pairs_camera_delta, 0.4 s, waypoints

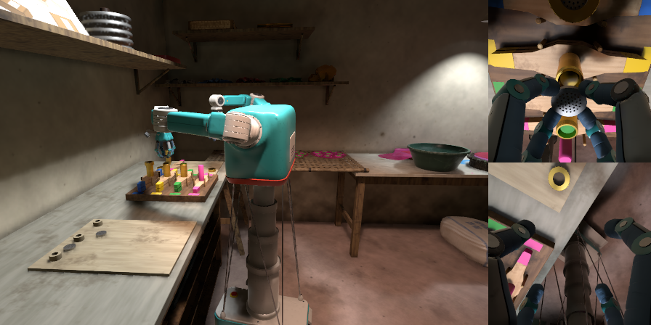R -153 -147 1647, 1 97 26, 94 8 -33, 87, tips 0 -50 123, 51 0 123, 0 50 123, -50 0 123. L -398 -36 1419, 2 97 25, -67 -17 72, 29, tips 0 21 122, 22 0 122, 0 -21 122, -21 0 122. Base. Camera 499, -1 -97 -25

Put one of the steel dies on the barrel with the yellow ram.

R: position x=+0 y=+0 z=+0 grip=+1 index index_x=+0 index_y=+0 index_z=+0 middle middle_x=+0 middle_y=+0 middle_z=+0 ring ring_x=+0 ring_y=+0 ring_z=+0 | L: position x=-1 y=+18 z=+5 rotation rx=-0.3 ry=-0.1 rz=+0.6 grip=-15 thumb thumb_x=+0 thumb_y=-9 thumb_z=-4 index index_x=-14 index_y=+0 index_z=-6 middle middle_x=+0 middle_y=+14 middle_z=-6 ring ring_x=+14 ring_y=+0 ring_z=-6 | base forward=+0 left=+0 turn_left=+0.0
